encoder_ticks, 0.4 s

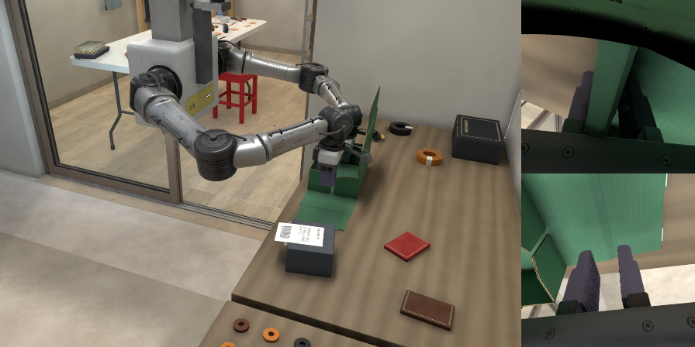R joints 80 36 -74 84 81 -99 45, 601 -215 109, 0 0 -100, 2 -100 0, 22. L joints 81 18 -90 78 73 -102 61, 591 112 31, 0 32 -95, 3 -95 -32, 26. Torso joints 242. Base. Camera 802 -1311 739, -30 82 -49, 93 36 3
2961,2455,1206,3009,2972,918,2566,22,2970,2256,1027,2934,2877,890,2739,26,242,0,0,2048

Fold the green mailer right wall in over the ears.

2944,2551,1206,3002,2972,942,2465,0,2972,2250,1020,2928,2876,878,2738,18,240,0,0,2048
